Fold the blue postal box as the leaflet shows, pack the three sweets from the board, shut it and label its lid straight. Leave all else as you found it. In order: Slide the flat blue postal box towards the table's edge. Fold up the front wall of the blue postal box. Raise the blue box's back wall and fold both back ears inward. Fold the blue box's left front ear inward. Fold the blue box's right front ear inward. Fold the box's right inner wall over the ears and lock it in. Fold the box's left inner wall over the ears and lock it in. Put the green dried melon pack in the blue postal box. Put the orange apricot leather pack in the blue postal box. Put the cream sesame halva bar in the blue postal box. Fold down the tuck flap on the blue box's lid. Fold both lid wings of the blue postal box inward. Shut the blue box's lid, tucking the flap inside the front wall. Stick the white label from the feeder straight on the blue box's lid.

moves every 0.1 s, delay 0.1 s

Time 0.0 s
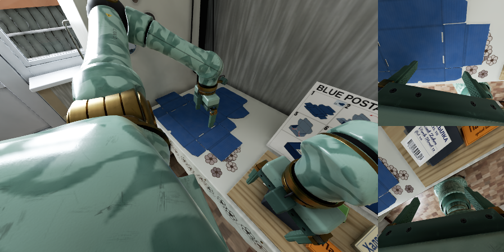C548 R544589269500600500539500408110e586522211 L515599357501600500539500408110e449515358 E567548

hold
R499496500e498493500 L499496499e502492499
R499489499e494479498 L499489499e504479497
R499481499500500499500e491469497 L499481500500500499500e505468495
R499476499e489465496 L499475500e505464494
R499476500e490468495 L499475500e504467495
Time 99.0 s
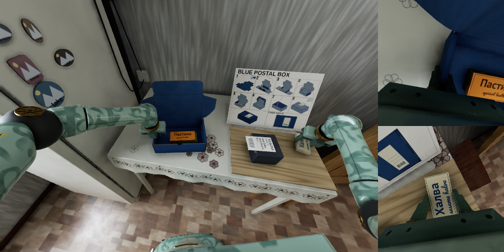C549 R641636345515594531590500457056e611591259 L457641359499597525600500504009e415553298 E494549

R495453496500498500500
R481460498500490500500
R464470502500481500500e502497501
R447483505500472500500e496503503
R437494507500466500500e493506506
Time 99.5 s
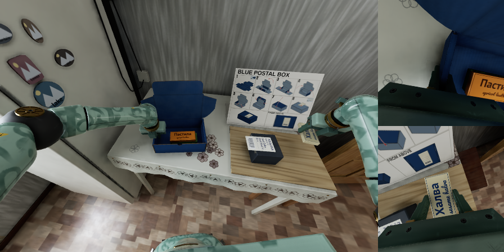C549 R629616344509594534597500476056e615586258 L457641359499597525600500504009e415554298 E494549

R433499508500464500500e490506509
R432500508500463501500e488506514
R432499507500463501500e486505518
R431500507500463500500e483505521
R432499507501463500500e480504524
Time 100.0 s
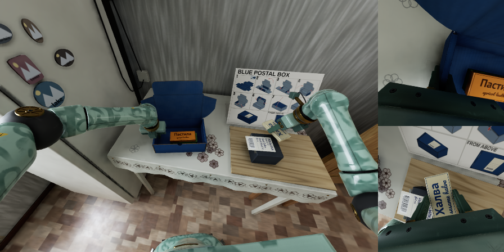C549 R593616349486594530590500543056e610590264 L457641359499597525600500504009e415554298 E494549

R433499506501463501500e476504527
R433499505500463501500e473503529
R434499505500465500500e469501530
R435500504501468500500e466500529
R437500504501473500500e464499526
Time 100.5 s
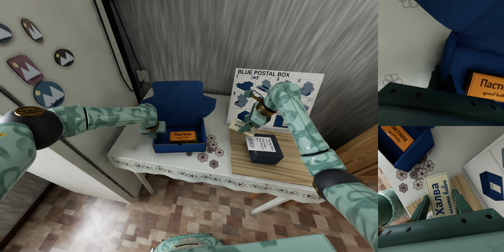C549 R556617352469594514543500590056e596591279 L457641359499597525600500504009e415554298 E494549

R439500503500481500500e462500522
R440501502500488500500
R440501502500491501500
R441501503501491501500
R441501502501491500500e457496512
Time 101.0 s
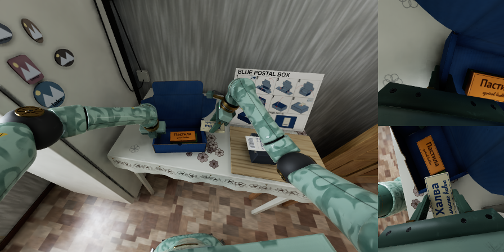C549 R522618354466594504513501599056e575590291 L457641359499597525600500504009e415554298 E494549

R442502502500492500500e455494511
R445508502500492501500e458492508
R452516502501493501500
R472527501501496500500
R491534500
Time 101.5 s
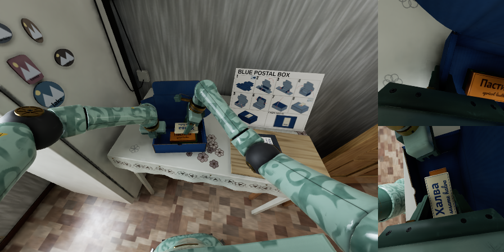C549 R493624355466594498497500600056e552586297 L457641359499597525600500504009e415553298 E494549

R500530500
R501521500500501501522
R501511500
hold
hold
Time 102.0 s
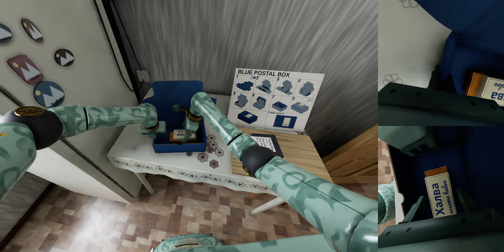C549 R492635356466594498497501600078e549588295 L457641359499597525600500504009e415553298 E494549

hold
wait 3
R501499499
hold
hold
hold
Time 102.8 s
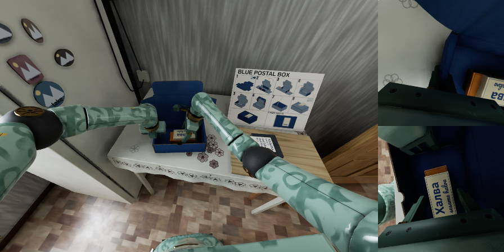C549 R492635356466594498497500600078e549588295 L457641359499597525600500504009e415553298 E494549

R501475498
R503452497499502501500
R507451497493512505500
R511460498486525510497
R514466499481534515500
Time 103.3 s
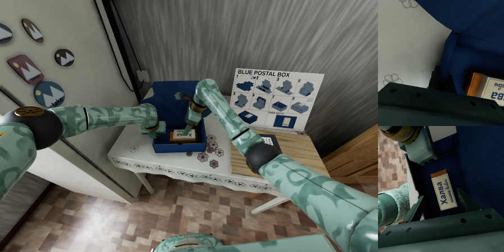C549 R495618355460592497510508599077e552587297 L457641359499597525600500504009e415554298 E494549

R517470499478538517500
R518471500476540518500
R519471501476541518497e523512487
R519471502477541518500e520514484
R519471504476541518500e520513484
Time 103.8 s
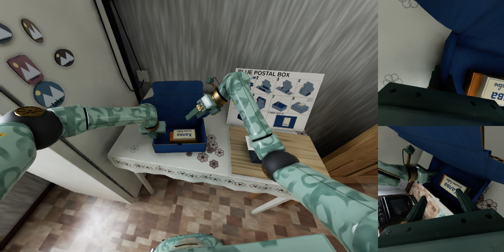C549 R504602355432574504562554556072e564591293 L457641359499597525600500504009e415554298 E494549

R518472507474539518500e517508488
R517472511472536517496e513502494
R516472515467531516500e511491507
R513471519462526517500e510481517
R511471523459523518500e508476520
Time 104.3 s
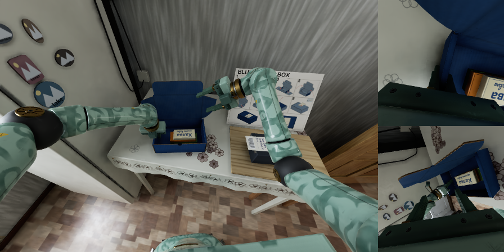C549 R513586361420557519552581473068e573593290 L457641359499597525600500504009e415554298 E494549

R510470524459522518500e506475520
R510471525459523517500e505476518
R510472524462521516497e504478515
R506483514477513510500
R502495504493505503500
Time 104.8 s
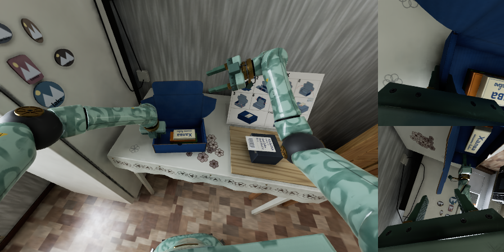C549 R519571374411543517505545411065e576579300 L457641359499597525600500504009e415553298 E494549

R500499500
hold
hold
R500500499500500500500
hold
hold
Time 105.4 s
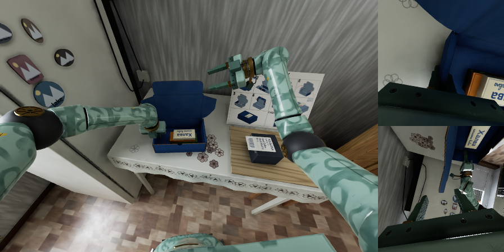C549 R519571375411542517502542409065e577578300 L457641359499597525600500504009e415553298 E494549

R485507506495500500491
R470514511491500499475
R464516509490500499500
R467515503491500500460
R481510494
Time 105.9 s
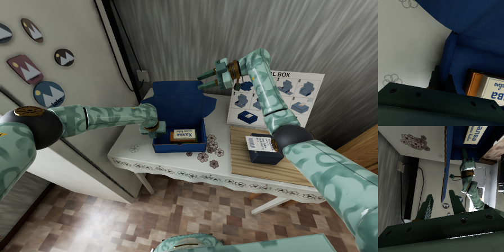C549 R507577378411545511503530405025e569575304 L457641359499597525600500504009e415553298 E494549

R494504488502500500500
R498505487516501500500e503529481
R498508487531501501500e500541471
R498511489537501502500e495543465
R497512491538501502500e489540464
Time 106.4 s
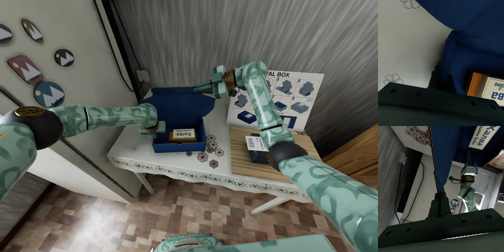C549 R504580372411539523503556417002e568585297 L456641359498597525600500505009e415554298 E494549

R497513492538501502500e485535464
R497514493538501502500e481530465
R497514495537501502500e478524469
R497515496537500502500e477518474
R497515498537501502500e476512480
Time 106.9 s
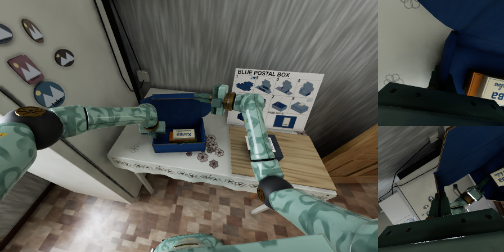C549 R504586368410512542501597475002e561603279 L456641359498597525600500505009e415554298 E494549

R497514500537501502500e476506487
R497514502537501502500e478500497
R497513504537501501500e481494507
R497512506537501501500
R497510506535502502500
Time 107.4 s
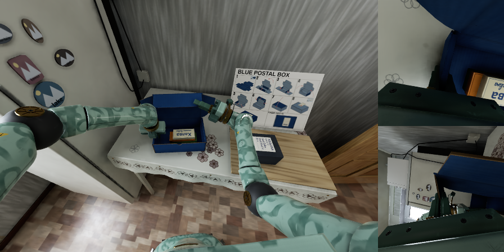C549 R504594369410479538498589545002e550605275 L456641359498597525600501505009e415554298 E494549

R497505504522502501500
R498500501504501500500
R498492497479500499500
R499486493459500499500
R499483492453500499500e515514479
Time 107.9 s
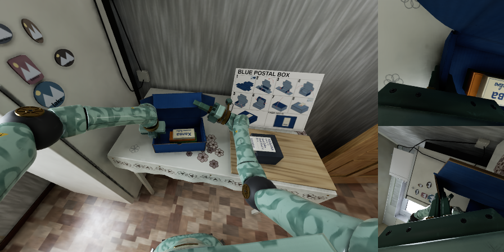C549 R504594370410479538499588547002e549603278 L456641359499597525600500505009e415554298 E494549

R499482494454500499538e520504495 L503500499500501500527
R498488497469500500500e516499503
hold
R501498500
R501498499500500500500 L500497499
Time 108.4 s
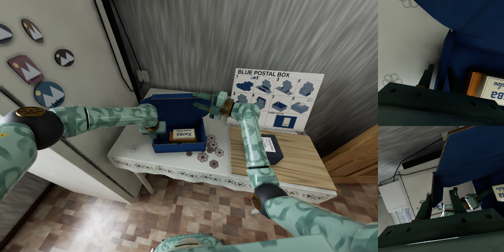C549 R504588368410503544500600493040e557606274 L457641359499597525600500505036e415554298 E494549

R511496495496500500500 L500480497
R523493489490500500505 L499459494
R530490486487499500500 L497447493e482463498
R530490486488499499504 L495447493500502499508e481463496
R524495489501493491500 L493455494503512497500
